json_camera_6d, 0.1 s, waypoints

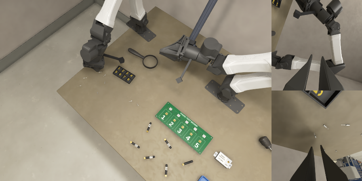R -199 -113 987, -46 47 76, 23 88 -41, 17. L 115 -167 824, -91 -38 17, -9 -22 -97, 20. Camera 888, -3 -41 -91
{"right": {"position": [-0.199, -0.113, 0.987], "rotation": [0.859, 0.007, 0.512, 0.235, 0.883, -0.407], "gripper": 0.017}, "left": {"position": [0.115, -0.167, 0.824], "rotation": [-0.405, 0.900, -0.162, -0.095, -0.218, -0.971], "gripper": 0.020}}

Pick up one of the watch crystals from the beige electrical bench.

{"right": {"position": [-0.195, -0.111, 0.992], "rotation": [0.863, 0.027, 0.505, 0.216, 0.883, -0.417], "gripper": 0.017}, "left": {"position": [0.115, -0.168, 0.822], "rotation": [-0.432, 0.884, -0.178, -0.075, -0.232, -0.970], "gripper": 0.020}}
